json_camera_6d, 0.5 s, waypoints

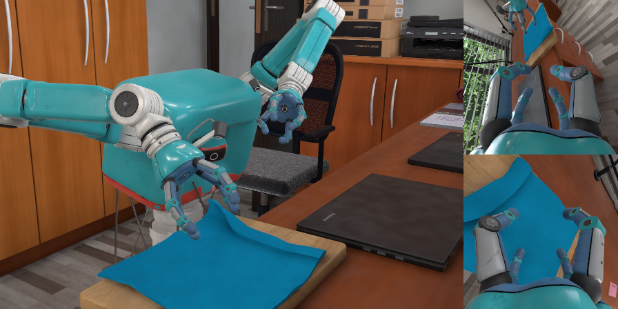R -29 92 796, 58 79 -22, -58 21 -79, 90, tips 0 -52 123, 51 0 123, 0 52 123, -52 0 123. L 103 -59 1155, -26 61 -75, -90 13 41, 43, tips 0 29 123, 28 0 123, 0 -28 123, -29 0 123. Camera 399, 0 -96 -27
{"right": {"position": [-0.029, 0.092, 0.796], "rotation": [0.574, -0.578, -0.579, -0.582, 0.209, -0.786], "gripper": 0.090, "thumb": [0.000, -0.052, 0.123], "index": [0.051, 0.000, 0.123], "middle": [0.000, 0.052, 0.123], "ring": [-0.052, 0.000, 0.123]}, "left": {"position": [0.103, -0.059, 1.155], "rotation": [-0.348, -0.785, -0.513, -0.902, 0.131, 0.412], "gripper": 0.043, "thumb": [0.000, 0.029, 0.123], "index": [0.028, 0.000, 0.123], "middle": [0.000, -0.028, 0.123], "ring": [-0.029, 0.000, 0.123]}}

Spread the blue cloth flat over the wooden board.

{"right": {"position": [-0.010, 0.096, 0.876], "rotation": [0.610, -0.591, -0.528, -0.503, 0.226, -0.834], "gripper": 0.090, "thumb": [0.000, -0.052, 0.123], "index": [0.051, 0.000, 0.123], "middle": [0.000, 0.051, 0.123], "ring": [-0.052, 0.000, 0.123]}, "left": {"position": [0.103, -0.058, 1.155], "rotation": [-0.348, -0.784, -0.513, -0.902, 0.131, 0.412], "gripper": 0.044, "thumb": [0.000, 0.029, 0.124], "index": [0.028, 0.000, 0.123], "middle": [0.000, -0.028, 0.124], "ring": [-0.029, 0.000, 0.123]}}
